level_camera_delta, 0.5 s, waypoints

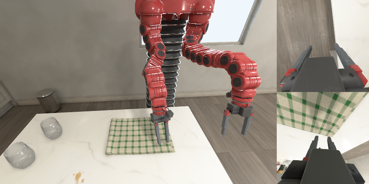R 106 529 364, 13 89 -43, 96 0 29, 32. L 421 485 372, -1 95 -31, -100 0 0, 80. Camera 582, -1 57 82, 100 2 0

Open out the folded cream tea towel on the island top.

R508533500500501499500 L500500500
